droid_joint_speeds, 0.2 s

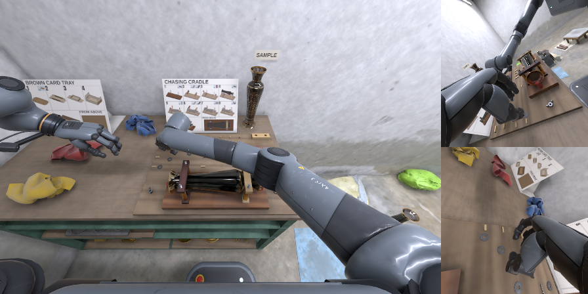R joints 70 0 -68 59 54 -51 18, 593 246 74, 0 -1 -100, 57 82 -1, 15, tips 17 24 108, 26 68 109, 6 44 75, -13 40 66. L joints 57 107 -65 97 159 -73 -88, 457 383 221, 3 -26 -97, -16 95 -26, 34, tips 17 -22 124, 26 -72 125, 6 -71 125, -13 -40 67. Torso joints 626. Base. Head 0 47. Camera 130 1 601, 68 0 -73, 0 -100 0

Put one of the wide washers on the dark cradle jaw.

[0.12, -0.15, -0.36, -0.38, 0.25, 0.36, 0.02, 0.85, 0.000, 0.000, 0.000, 0.000, 0.000, 0.000, 0.000, 0.000, 0.000, 0.000, 0.000, 0.000, 0.00, 0.00, 0.00, -0.01, 0.00, -0.01, 0.00, 0.65, 0.000, 0.000, 0.000, 0.000, 0.000, 0.000, 0.000, 0.000, 0.000, 0.000, 0.000, 0.000, -0.003, 0.000, 0.000, 0.00, 0.00, 0.00]
